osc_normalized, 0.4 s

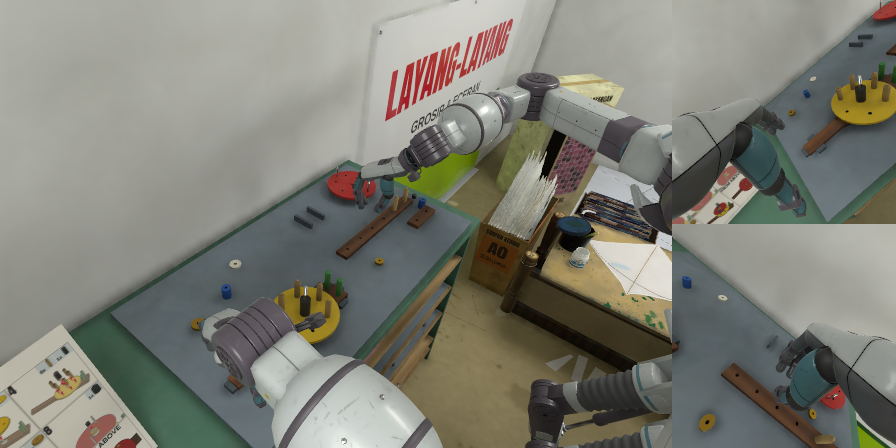R 751 -151 969, 5 -1 -100, 100 -7 5, 23, tips 21 36 153, 34 80 155, 9 80 155. L 783 468 1002, 0 0 -100, -90 44 0, 119, tips 21 14 152, 34 -129 154, 9 -130 155. Base. Camera 499 808 1677, 27 -73 -63, -92 -39 7

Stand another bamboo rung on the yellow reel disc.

[-0.128, -0.577, 0.001, 0.000, -0.004, 0.133, 0.61, 0.000, 0.000, 0.000, 0.000, 0.000, 0.000, 0.000, 0.000, 0.000, 0.000, 0.000, 0.000, 0.000, 0.000, 0.000, -1.00, 0.000, 0.000, 0.000, 0.000, 0.000, 0.000, 0.000, 0.000, 0.000, 0.000, 0.000, 0.000]
